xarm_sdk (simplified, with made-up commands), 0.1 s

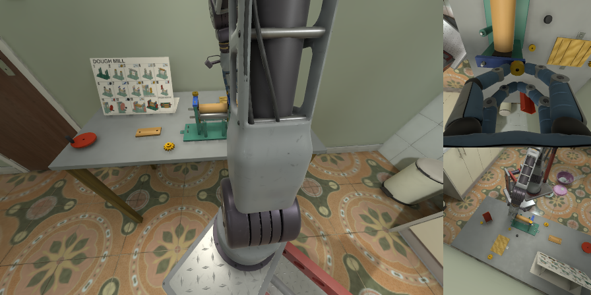R 629 -374 191, -11 -14 -98, 77 -64 0, 18, tips 18 -16 145, 18 18 145, -18 5 144, -18 -4 145. Base. Head -51 47. Camera 292 128 480, 43 -53 -73, -78 -62 0
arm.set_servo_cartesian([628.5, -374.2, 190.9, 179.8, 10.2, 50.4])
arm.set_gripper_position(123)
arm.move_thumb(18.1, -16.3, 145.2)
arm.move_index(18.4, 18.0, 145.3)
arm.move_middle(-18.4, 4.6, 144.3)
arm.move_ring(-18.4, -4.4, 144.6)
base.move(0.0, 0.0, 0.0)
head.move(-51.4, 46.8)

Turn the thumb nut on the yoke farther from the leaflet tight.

arm.set_servo_cartesian([623.7, -366.3, 190.9, 179.9, 9.7, 18.9])
arm.set_gripper_position(24)
arm.move_thumb(18.2, 13.9, 128.1)
arm.move_index(18.4, -24.7, 118.5)
arm.move_middle(-18.4, -35.0, 112.6)
arm.move_ring(-18.4, 36.4, 112.3)
head.move(-51.3, 46.8)
